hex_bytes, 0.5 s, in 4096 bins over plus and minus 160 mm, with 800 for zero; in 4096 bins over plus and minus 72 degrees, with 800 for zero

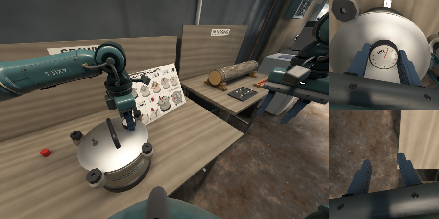R 314 205 244, 0 100 0, -71 0 71, 44. L -122 267 276, 0 100 0, 49 0 -87, 45. Base. Camera 475, 0 61 80, 100 0 0

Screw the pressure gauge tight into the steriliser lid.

80080080080080080099F8007FB80080080577680D800800800
